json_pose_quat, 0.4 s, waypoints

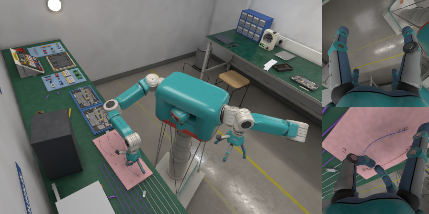R 467 -109 61, 0 0 -100, -98 17 0, 3, tips 0 -9 110, 93 0 111, 0 7 110, -92 0 112. L 271 341 339, 0 0 -100, 0 -100 0, 126, tips 0 73 123, 73 0 123, 0 -73 123, -73 0 123. Base. Camera 1032 364 1181, -65 -37 -67, -55 84 7
{"right": {"position": [0.467, -0.109, 0.061], "rotation": [0.003, 0.642, -0.766, 0.000], "gripper": 0.003, "thumb": [0.000, -0.009, 0.110], "index": [0.093, 0.000, 0.111], "middle": [0.000, 0.007, 0.110], "ring": [-0.092, 0.000, 0.112]}, "left": {"position": [0.271, 0.341, 0.339], "rotation": [0.000, -1.000, 0.000, 0.001], "gripper": 0.126, "thumb": [0.000, 0.073, 0.123], "index": [0.073, 0.000, 0.123], "middle": [0.000, -0.073, 0.123], "ring": [-0.073, 0.000, 0.123]}, "base": [0.000, 0.000, 0.000]}

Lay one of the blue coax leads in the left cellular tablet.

{"right": {"position": [0.490, -0.022, 0.044], "rotation": [0.000, 0.719, -0.695, 0.003], "thumb": [0.000, -0.008, 0.111], "index": [0.096, 0.000, 0.108], "middle": [0.000, 0.008, 0.111], "ring": [-0.096, 0.000, 0.109]}}
